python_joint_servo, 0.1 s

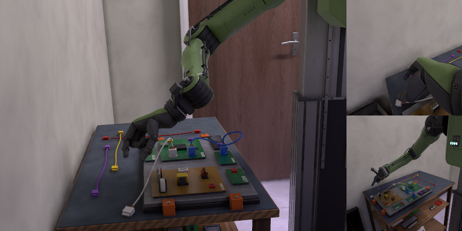R joints -21 56 94 -73 156, 364 -615 927, 57 -31 -76, -50 -87 -2, 23, tips 15 20 125, 15 74 125, 6 43 74, -10 40 66. Torso joints 819. Base. Camera 1229 -405 1271, -96 -12 -27, -11 99 -5
arm.servo_j([-0.361, 0.974, 1.646, -1.273, 2.717])
arm.gripper.move(0.023)
arm.move_thumb(0.015, 0.020, 0.125)
arm.move_index(0.015, 0.074, 0.125)
arm.move_middle(0.006, 0.043, 0.074)
arm.move_ring(-0.010, 0.040, 0.066)
torso.move(0.819)
base.move(0.000, 0.000, 0.000)

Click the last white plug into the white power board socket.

arm.servo_j([-0.366, 0.982, 1.659, -1.285, 2.724])
arm.move_thumb(0.015, 0.019, 0.125)
arm.move_ring(-0.010, 0.040, 0.065)
torso.move(0.791)
